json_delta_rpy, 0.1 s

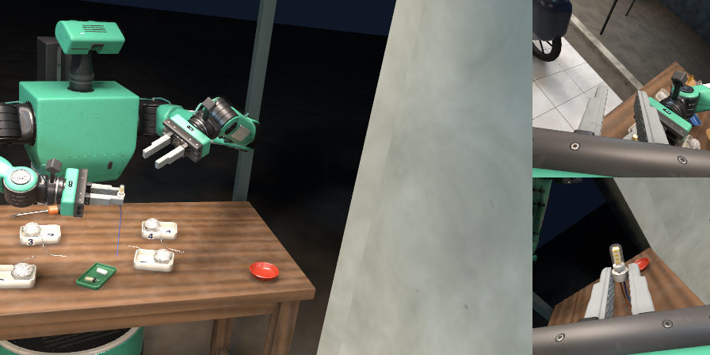R 665 -127 231, 39 92 -6, 85 -39 -35, 17. L 738 -83 351, 23 -91 -34, -89 -34 31, 30. Base. Camera 1777 -628 787, -72 60 -36, 59 79 15

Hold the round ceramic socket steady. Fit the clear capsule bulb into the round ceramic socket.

{"right": {"position": {"x": 2.1, "y": 17.1, "z": -0.5}, "rotation": {"roll": -0.3, "pitch": 2.7, "yaw": -2.2}, "grip": 0.08}, "left": {"position": {"x": 4.0, "y": 9.1, "z": 11.7}, "rotation": {"roll": 1.4, "pitch": 1.5, "yaw": 1.7}}}
